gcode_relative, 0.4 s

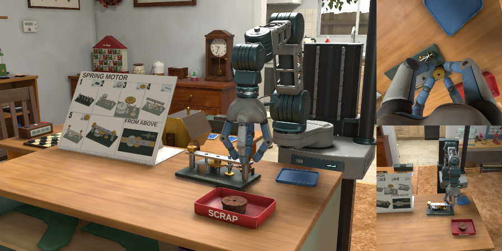R 575 -50 84, 0 0 -100, 98 21 0, 36, tips 0 -27 157, 28 0 158, 0 28 157, -28 0 157. Base. Camera 1602 385 423, -84 -50 -23, -51 86 -1

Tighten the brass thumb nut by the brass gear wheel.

G91 G1 X-0.2 Y-0.2 Z-0.4 A0.0 B0.0 C47.8 S36.7
